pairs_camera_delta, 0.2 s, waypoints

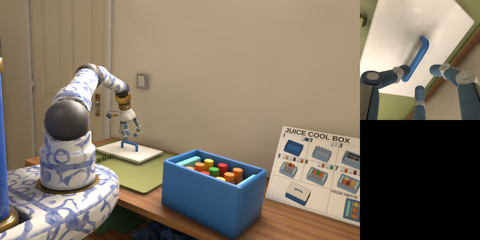R -261 76 1455, 8 90 43, 52 -40 75, 39, tips 0 -27 146, 24 13 146, -24 13 147. Base. Camera 493, 6 -98 -20

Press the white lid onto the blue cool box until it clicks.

position x=+1 y=+20 z=+4 rotation rx=+0.3 ry=-0.5 rz=-0.1 grip=+1 thumb thumb_x=+0 thumb_y=+0 thumb_z=+0 index index_x=+0 index_y=+0 index_z=+0 middle middle_x=+0 middle_y=+0 middle_z=+0 | base forward=+0 left=+0 turn_left=+0.0
